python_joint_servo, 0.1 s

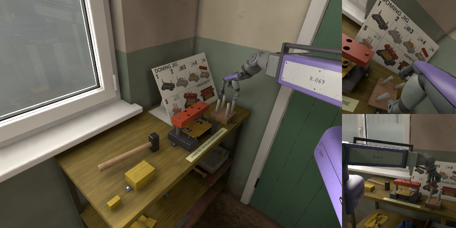R joints 62 81 49 19 -49 -34, 394 -511 913, -2 1 -100, 80 -59 -2, 64, tips 15 8 122, 24 88 123, 6 87 123, -8 31 78, -18 32 70. Torso joints 703. Base. Camera 398 419 1367, 25 -80 -55, -95 -31 3
arm.servo_j([1.074, 1.407, 0.049, 0.335, -0.856, -0.587])
arm.gripper.move(0.064)
arm.move_thumb(0.015, 0.008, 0.122)
arm.move_index(0.024, 0.088, 0.123)
arm.move_middle(0.006, 0.087, 0.123)
arm.move_ring(-0.008, 0.031, 0.078)
arm.move_little(-0.018, 0.032, 0.070)
torso.move(0.703)
base.move(0.000, 0.000, 0.000)

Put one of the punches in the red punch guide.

arm.servo_j([1.137, 1.393, 0.064, 0.339, -0.846, -0.616])
arm.move_thumb(0.015, 0.007, 0.122)
arm.move_ring(-0.009, 0.031, 0.077)
arm.move_little(-0.018, 0.033, 0.070)
